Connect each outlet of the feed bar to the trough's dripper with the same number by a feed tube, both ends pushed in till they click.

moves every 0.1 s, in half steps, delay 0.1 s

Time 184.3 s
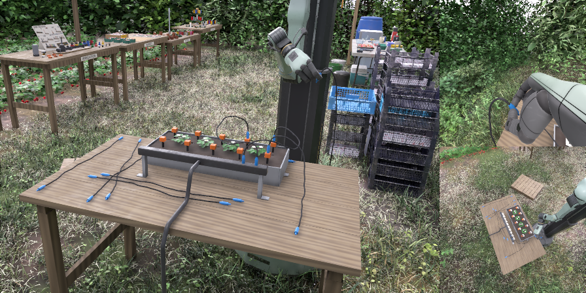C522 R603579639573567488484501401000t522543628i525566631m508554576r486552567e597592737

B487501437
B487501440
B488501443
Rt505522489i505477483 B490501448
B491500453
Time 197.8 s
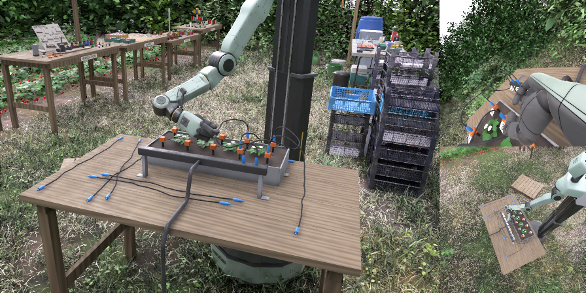C522 R503633628589540524523508403009t523536629i524576631m508552589r487548579e506574686

R484490539499526504500
R484494550499530504500
R484504569498536505500
R488512585498540505500
R495518593498544505500
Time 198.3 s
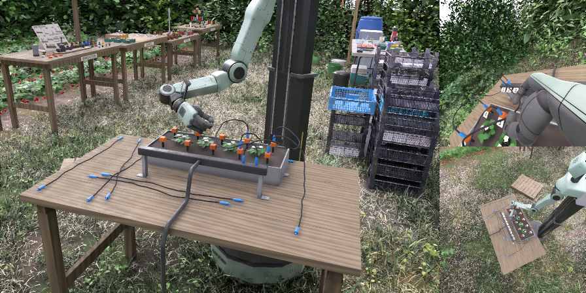C522 R498631641589545497493507400009t523536629i524576631m508552589r487548579e521586704

R502524595498548507500
R505522587499546509500
R504520577501544508500
R501516563501542508500
R501514551501538510500
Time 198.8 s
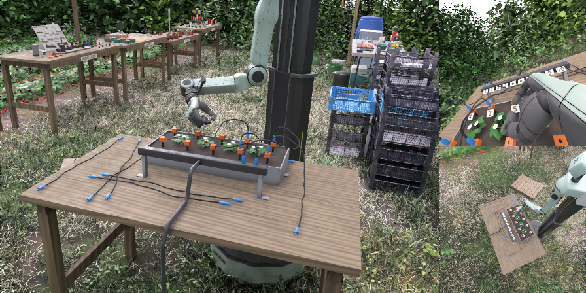C522 R497637663575551459450503414009t523536629i524576631m508552589r487548579e549592719

R502510542501530508500
R501508534500522506500
R500506519501512504500
hold
R500502500500500500500
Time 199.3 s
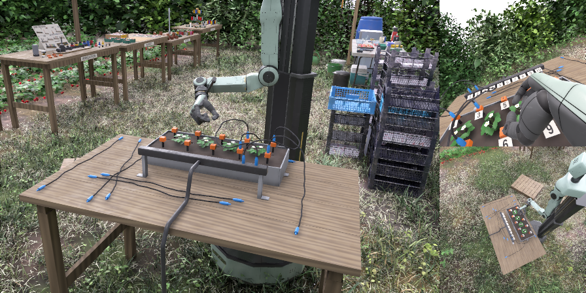C522 R497638671560556443432500427009t523536629i524576631m508552589r487548579e564592718

R499502498
hold
hold
B495500500
B485500500
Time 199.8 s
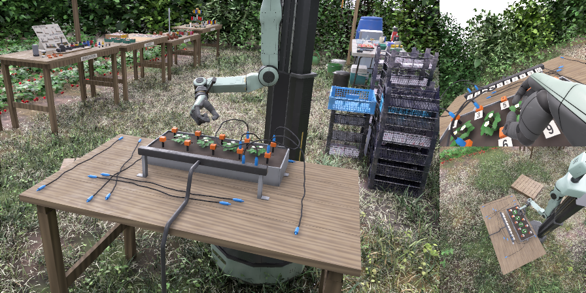C522 R497639671561556443432500427009t523536629i524576631m508552589r487548579e564592718

B474500500
B465500500
B456500500
B450500500
B446500500
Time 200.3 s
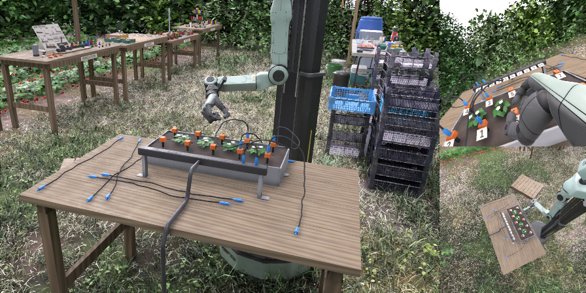C522 R510639680561556443432500427009t523536629i524576631m508552589r487548579e577592726

B444500500
B444500500
B447500500
B452500500
B460500500
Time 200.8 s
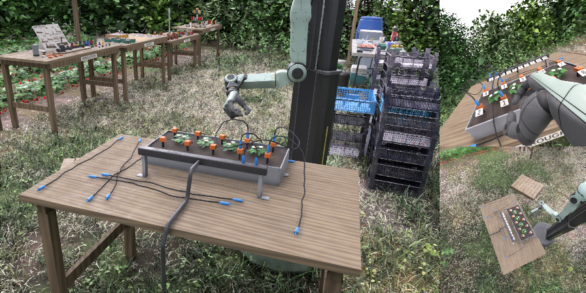C522 R538638698560556443432500427009t523536629i524576631m508552589r487548579e603592743

B468500500
B478500500
R497502499 B489500500
hold
hold
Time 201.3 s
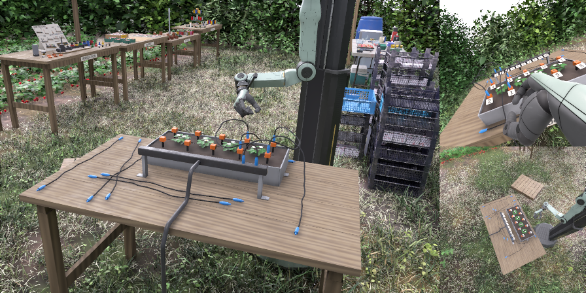C522 R549638705560556443432499427009t523536629i524576631m508552589r487548579e616592751

hold
hold
hold
hold
R500506500e500506500
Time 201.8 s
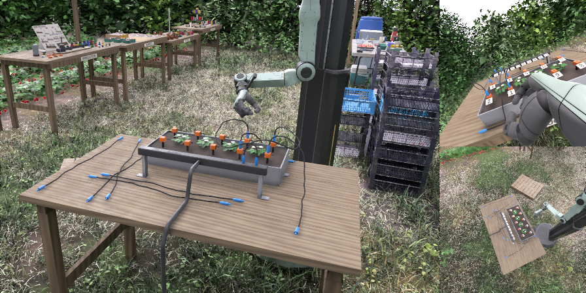C522 R549639705561556443432500427009t523536629i524576631m508552589r487548579e616592751

R497516499e500516500
R499526498e500526500
R500534500e500534500
R501542502e500540500
R500550500e498542501
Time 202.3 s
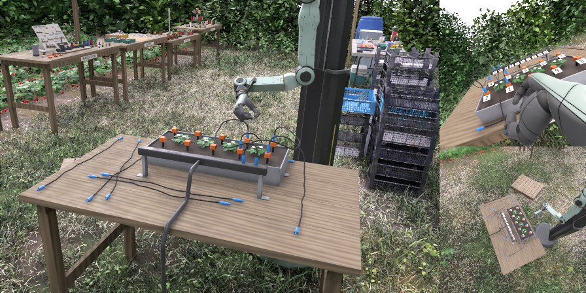C522 R549646705561556443432500427009t523536629i524576631m508552589r487548579e616597751

R500550500e498542501
R500542500e500540500
R500538500e500540500
R500540500e500540500
R500542500e500540500
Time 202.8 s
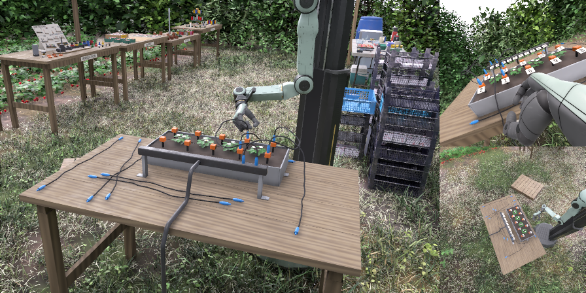C522 R549658705561556443432500427009t523536629i524576631m508552589r487548579e615609751

R500538500e500540500
R500538500e500540500
R500538500e500540500
R500540500e500540500
R500540500e500540500
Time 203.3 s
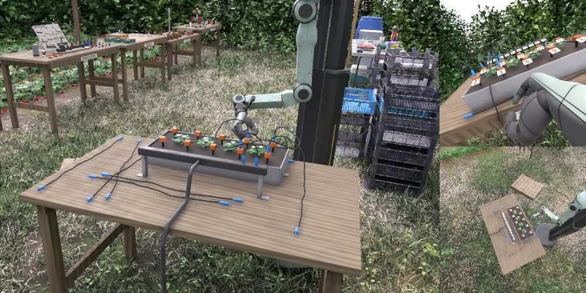C522 R549670705561556443432500427009t523536629i524576631m508552589r487548579e615620751

R500538500e502540499
R500538500e502540499
R500540500e500540500
R500538500e500540500
R500540500e500540500
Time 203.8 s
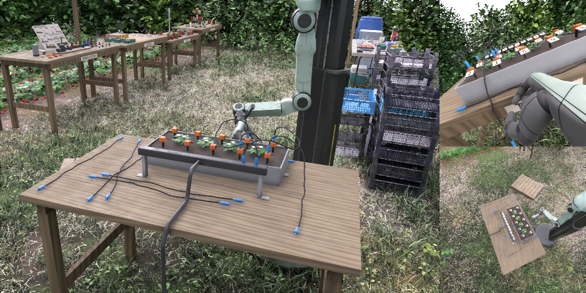C522 R549681705561556443432500427009t523536629i524576631m508552589r487548579e615632751

R500540500e500540500
R500540500e500540500
R500536500e502540499
R500530500e504540499
R500520500e502530499
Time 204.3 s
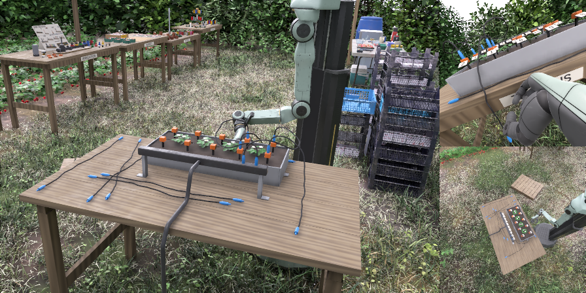C522 R549692705561556443432500427009t523536629i524576631m508552589r487548579e615643751

Re502514499
R500502500
hold
hold
R500524500
R500550500502500499500
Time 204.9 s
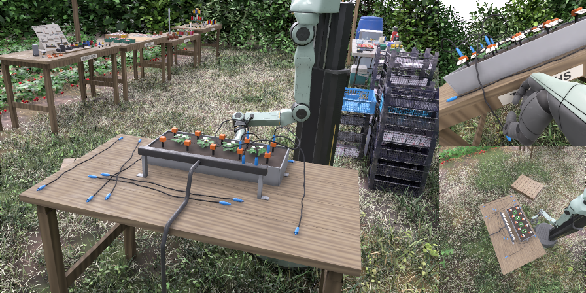C522 R549694705561556443432500427009t523536629i524576631m508552589r487548579e616647751

R496570501
R495582504504500501500
R497590503
R496592501502502499500
R500586500
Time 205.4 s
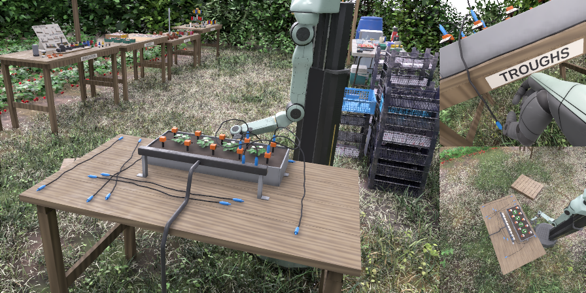C522 R548716705561556444432502427009t523536629i524576631m508552589r487548579e608647752

R504578499
R508572497501500502500
R511564496
R514556493501500502500
R517542488
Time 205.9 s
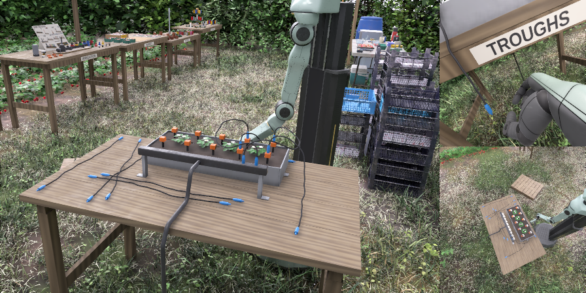C522 R550736704561555443432501427009t523536629i524576631m508552589r487548579e594647754

R515526488501500502500
R508512493
R501504497
R500500500501500502500
hold
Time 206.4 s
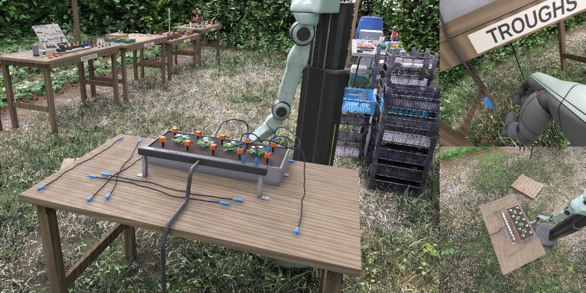C522 R552741702561556444432501427009t523536629i524576631m508552589r487548579e589646754

hold
R511500490502500499500
R520498478504502499500
R525496474506502498500
R525496474506500498500
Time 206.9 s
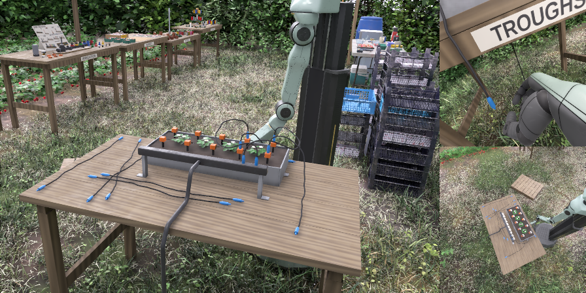C522 R555741699561557445431502427009t523536629i524576631m508552589r487548579e594647753

R523498475505500496500
R521498476503502497500
R514498485502502499500
hold
hold
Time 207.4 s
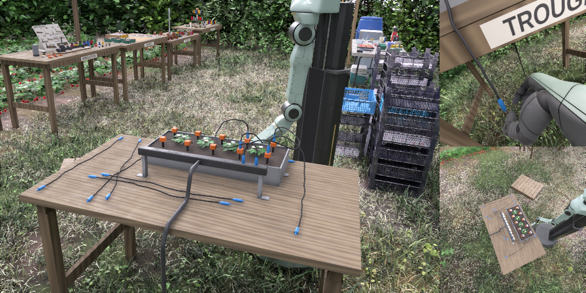C522 R560740694562558447431507428009t523536629i524576631m508552589r487548579e603647752

hold
R511496488504500499500
R522492473506498500500
R527492467506498500500
R524492471506500498500
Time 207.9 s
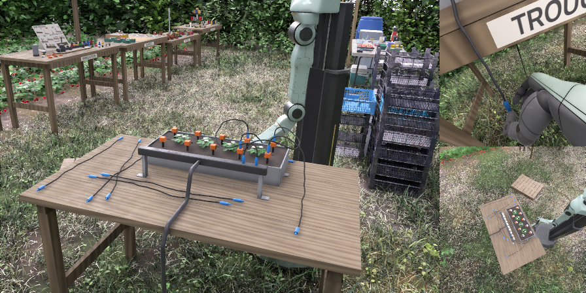C522 R564739690562560449432509427009t523536629i524576631m508552589r487548579e607647753

R513494483
hold
R500500500
Rt500502500i500498500
Rt499505500i500495500
Rt500505500
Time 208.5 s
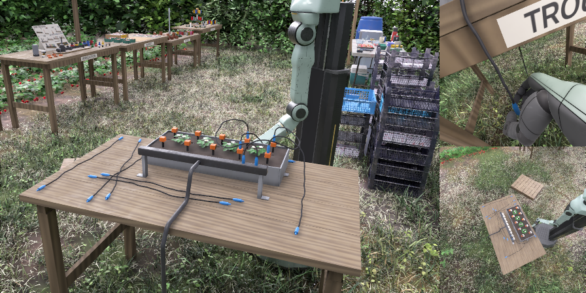C522 R566738687563560450432511427009t523536629i524576631m508552589r487548579e611647754

Rt500503500i501495500
Ri501495500
Rt500501500i501495500
Rt500503500i500495500
Rt500504500i500495500
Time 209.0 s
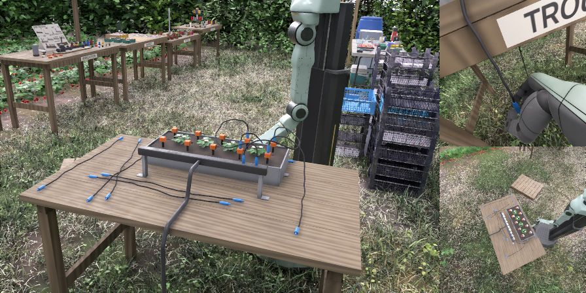C522 R566738687563560450432511427000t522541629i525568631m508552589r487548579e611647754

Rt500504500
Rt500504500
Rt500504500
Rt500505500
Rt500501499i500498499
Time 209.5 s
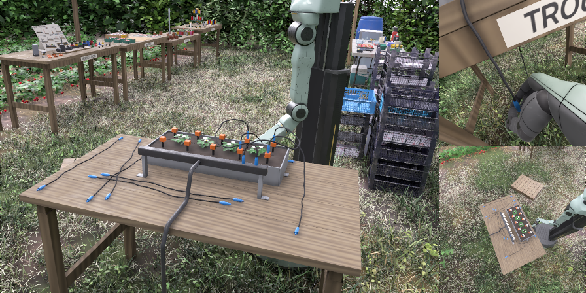C522 R566738687563560450432511427000t522546629i525564631m508552589r487548579e611647754

Rt501502497i501495497m500500498r500500498
Rt501503497i501494497m500500496r500500496
Rm500500496
Rt500505498m500500496r500500496
Rm500500496r500500497
